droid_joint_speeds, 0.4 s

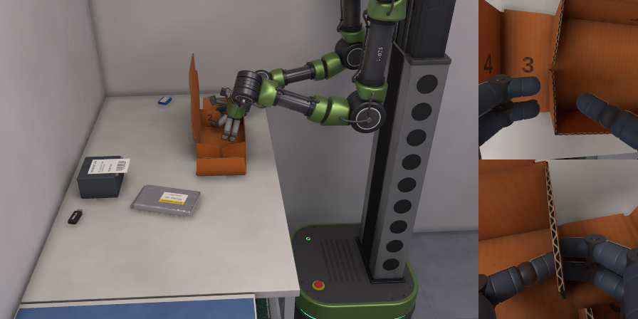R joints -8 -14 96 53 -35 52, 542 -135 15, 80 -10 -60, -12 -99 0, 0, tips 0 -6 127, 12 8 131, -12 9 130. L joints -2 -5 114 46 -90 93, 485 108 107, 29 -12 -95, -4 -99 12, 30, tips 0 24 130, 12 -23 131, -12 -23 131. Torso joints 688. Base. Camera 475 1486 892, -2 -84 -54, -100 3 -2

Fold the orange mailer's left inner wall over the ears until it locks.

[0.00, 0.00, 0.00, 0.00, 0.00, 0.00, 1.00, 0.000, 0.000, 0.000, 0.000, 0.000, 0.000, 0.000, 0.000, 0.000, 0.58, 0.17, -0.18, 0.28, -0.49, -0.18, 0.76, 0.000, 0.000, 0.000, 0.000, 0.000, 0.000, 0.000, 0.000, 0.000, 0.000, 0.000, 0.000, 0.000]
